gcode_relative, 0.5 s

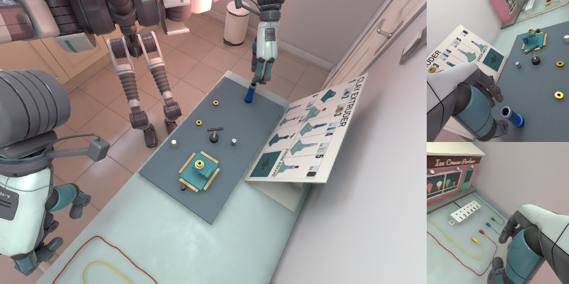R 834 -215 259, 0 0 -100, 73 -69 0, 18, tips 24 32 134, 26 85 135, 8 54 93. L 492 391 154, 0 0 -100, -97 23 0, 38, tips 21 -28 153, 33 -87 154, 9 -87 154. Camera 958 1 689, -42 22 -88, 36 93 6

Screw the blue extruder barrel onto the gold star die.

T1 G91 G1 X0.0 Y0.0 Z0.0 A0.0 B0.0 C0.0 S17.8
T2 G91 G1 X5.2 Y-6.0 Z-44.4 A0.0 B0.0 C0.0 S38.1
